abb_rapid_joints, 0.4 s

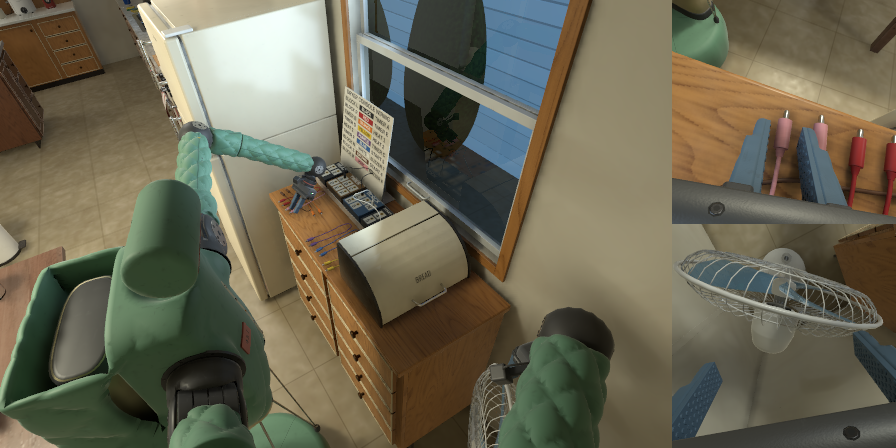R joints -18 125 26 117 122 -78 38, 621 -394 429, 0 0 -100, 0 100 0, 110. L joints 14 94 -46 94 106 -98 18, 390 765 16, -64 -23 -74, -34 94 0, 24. Torso joints 732. Base. Camera 280 -584 1142, 15 72 -68, 95 -29 -9
T_ROB_R: MoveAbsJ [-18.5,125.3,26.3,117.3,121.6,-78.3,37.8], vmax, fine, tool0;
T_ROB_R: g_MoveTo 110.0;
T_ROB_L: MoveAbsJ [14.0,93.9,-45.9,94.1,106.2,-97.9,18.0], vmax, fine, tool0;
T_ROB_L: g_MoveTo 24.1;
Set_torso [731.6];
Set_base [0.0,0.0,0.0];

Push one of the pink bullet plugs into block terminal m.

T_ROB_L: MoveAbsJ [13.9,93.9,-45.9,94.0,106.1,-97.9,17.9], vmax, fine, tool0;
T_ROB_L: g_MoveTo 0.1;
